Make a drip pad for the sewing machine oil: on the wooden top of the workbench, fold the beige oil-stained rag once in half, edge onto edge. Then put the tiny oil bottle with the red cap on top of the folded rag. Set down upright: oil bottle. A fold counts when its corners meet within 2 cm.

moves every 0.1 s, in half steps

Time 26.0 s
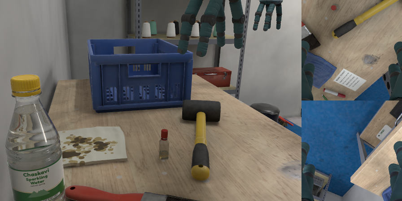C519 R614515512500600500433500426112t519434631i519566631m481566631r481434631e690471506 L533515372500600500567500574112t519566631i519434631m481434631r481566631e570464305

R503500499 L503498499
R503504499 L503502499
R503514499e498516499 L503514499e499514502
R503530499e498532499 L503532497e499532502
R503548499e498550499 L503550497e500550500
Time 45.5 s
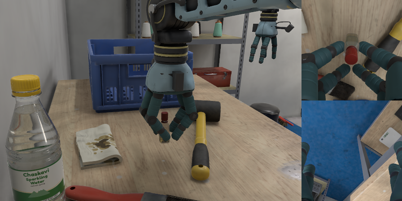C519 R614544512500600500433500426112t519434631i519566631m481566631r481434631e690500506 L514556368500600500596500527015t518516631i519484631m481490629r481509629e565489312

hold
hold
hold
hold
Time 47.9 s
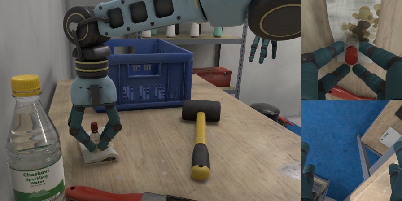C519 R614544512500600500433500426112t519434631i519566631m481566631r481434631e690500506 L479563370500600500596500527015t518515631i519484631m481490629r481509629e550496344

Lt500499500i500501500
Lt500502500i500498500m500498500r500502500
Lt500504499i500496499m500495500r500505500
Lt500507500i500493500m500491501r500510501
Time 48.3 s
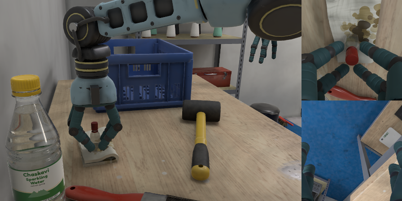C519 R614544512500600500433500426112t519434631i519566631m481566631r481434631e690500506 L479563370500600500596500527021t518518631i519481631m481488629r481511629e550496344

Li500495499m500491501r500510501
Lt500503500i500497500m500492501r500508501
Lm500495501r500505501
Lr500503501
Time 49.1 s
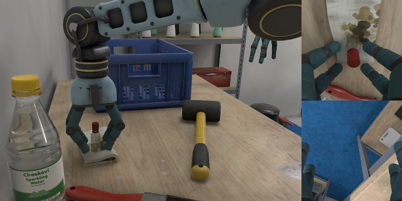C519 R614544512500600500433500426112t519434631i519566631m481566631r481434631e690500506 L479563370500600500596500527029t518523631i519477631m481478631r481522631e550496344

Lm500496500
Lt500503500i500497500r500504500
hold
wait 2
L504476500t500509500i500490500m500490500r500509500
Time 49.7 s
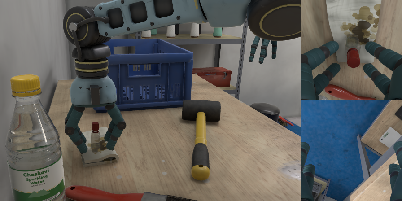C519 R614544512500600500433500426112t519434631i519566631m481566631r481434631e690500506 L479563370500600500596500527035t518526631i519474631m481474631r481526631e550496344

L504454500t500517500i500483500m500483500r500517500
L503428499
L505414502m500489500
L514408513
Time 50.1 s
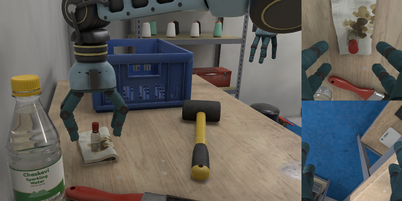C519 R614544512500600500433500426112t519434631i519566631m481566631r481434631e690500506 L479555371500600500596500527066t518542631i519459631m481459631r481541631e551493344

L526410525
L541418541
L551428552i500499500
L551442552
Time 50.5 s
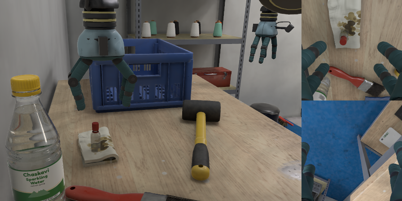C519 R614544512500600500433500426112t519434631i519566631m481566631r481434631e690500506 L483541376500600500596500527069t518543631i519458631m481457631r481542631e553486343

L544456544
L529474529
hold
hold
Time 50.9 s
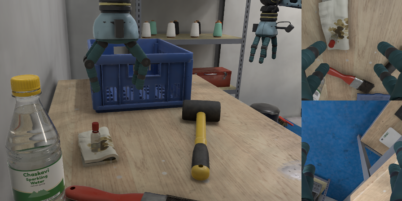C519 R614544512500600500433500426112t519434631i519566631m481566631r481434631e690500506 L488536382500600500596500527069t518543631i519457631m481457631r481542631e555482343

hold
hold
L502504521506500501500
L500510544512500503500
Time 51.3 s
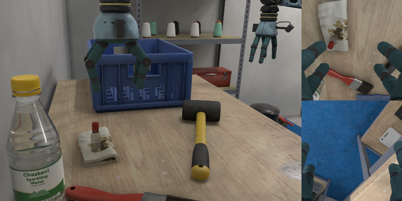C519 R614544512500600500433500426112t519434631i519566631m481566631r481434631e690500506 L488536383500600501596500527069t518543631i519457631m481457631r481542631e555482343

L497518573517500506500
L497522589521500507500
L498522587522500506500
L499518570518500504500
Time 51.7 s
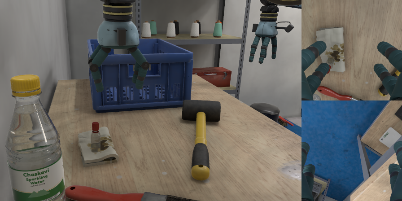C519 R614544512500600500433500426112t519434631i519566631m481566631r481434631e690500506 L487540397497599511596500527069t518543631i519457631m481457631r481542631e554484348

L500510544512500503500
hold
L501500507504500502500
hold
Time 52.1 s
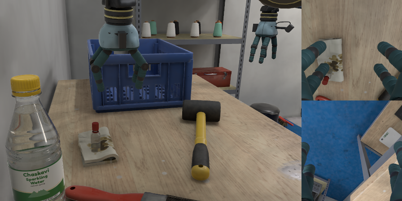C519 R614544512500600500433500426112t519434631i519566631m481566631r481434631e690500506 L487541401496599515596500527069t518543631i519457631m481457631r481542631e553485350

hold
hold
hold
hold
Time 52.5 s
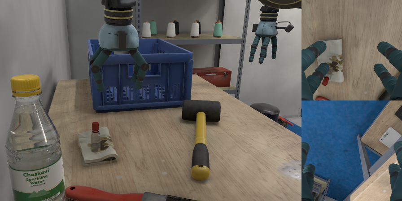C519 R614544512500600500433500426112t519434631i519566631m481566631r481434631e690500506 L487541401496599515596500527069t518543631i519457631m481457631r481542631e553485350

hold
hold
hold
hold
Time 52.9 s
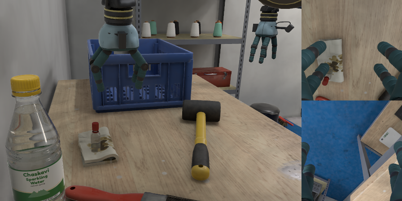C519 R614544512500600500433500426112t519434631i519566631m481566631r481434631e690500506 L487541401496599515596500527069t518543631i519457631m481457631r481542631e553485349

done
